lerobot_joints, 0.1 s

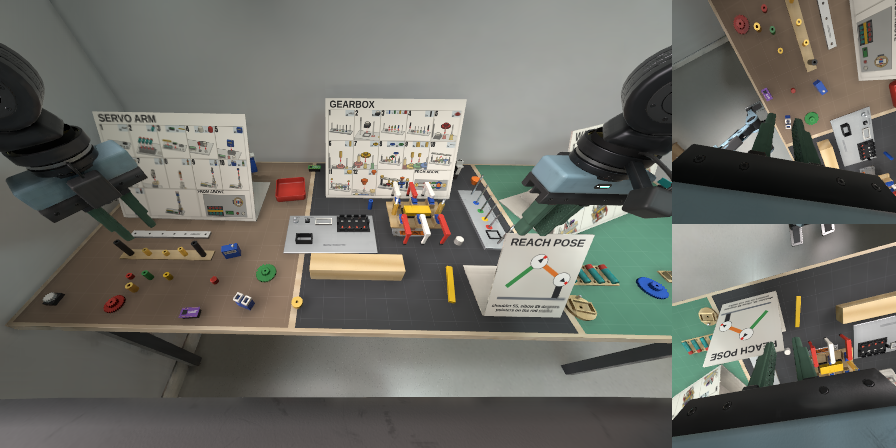R joints 114 66 -69 117 97 -106 54, 433 -329 1020, 0 1 -100, 3 100 1, 24. L joints 118 66 -73 117 99 -105 -75, 431 328 1025, 0 -1 -100, 80 -60 1, 24. Torso joints 403. Base. Head 0 49. Camera 193 1 1305, 66 0 -76, 0 -100 0
{"right_j1.pos": 113.9, "right_j2.pos": 65.5, "right_j3.pos": -69.2, "right_j4.pos": 116.6, "right_j5.pos": 97.3, "right_j6.pos": -106.3, "right_j7.pos": 53.6, "right_grip.pos": 22, "left_j1.pos": 117.8, "left_j2.pos": 65.8, "left_j3.pos": -72.8, "left_j4.pos": 116.8, "left_j5.pos": 98.7, "left_j6.pos": -105.3, "left_j7.pos": -74.8, "left_grip.pos": 22, "t1.pos": 403.0, "forward.pos": 0.0, "left.pos": 0.0, "turn_left.pos": 0.0, "pan.pos": -0.1, "tilt.pos": 49.1}

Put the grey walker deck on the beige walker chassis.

{"right_j1.pos": 113.8, "right_j2.pos": 65.6, "right_j3.pos": -69.1, "right_j4.pos": 116.6, "right_j5.pos": 97.3, "right_j6.pos": -106.2, "right_j7.pos": 53.4, "right_grip.pos": 22, "left_j1.pos": 117.8, "left_j2.pos": 65.7, "left_j3.pos": -72.8, "left_j4.pos": 116.8, "left_j5.pos": 98.7, "left_j6.pos": -105.3, "left_j7.pos": -74.7, "left_grip.pos": 22, "t1.pos": 403.0, "forward.pos": 0.0, "left.pos": -15.0, "turn_left.pos": -0.1, "pan.pos": -0.1, "tilt.pos": 49.1}
